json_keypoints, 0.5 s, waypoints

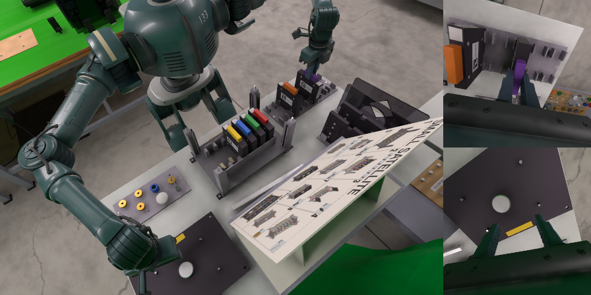R 544 -387 113, 0 0 -100, -27 -96 0, 62. L 311 363 121, 0 0 -100, 0 100 0, 14. Base. Camera 731 -255 763, -49 23 -84, 57 81 -11
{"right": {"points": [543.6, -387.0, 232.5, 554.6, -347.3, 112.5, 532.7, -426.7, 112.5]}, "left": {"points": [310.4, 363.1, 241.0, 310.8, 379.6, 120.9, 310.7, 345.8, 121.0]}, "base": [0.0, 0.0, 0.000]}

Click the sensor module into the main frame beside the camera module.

{"right": {"points": [543.1, -386.9, 232.5, 554.5, -347.3, 112.5, 532.8, -426.8, 112.5]}, "left": {"points": [310.6, 361.4, 272.0, 310.8, 371.5, 152.0, 310.8, 351.5, 152.0]}, "base": [-0.4, -0.2, 0.000]}
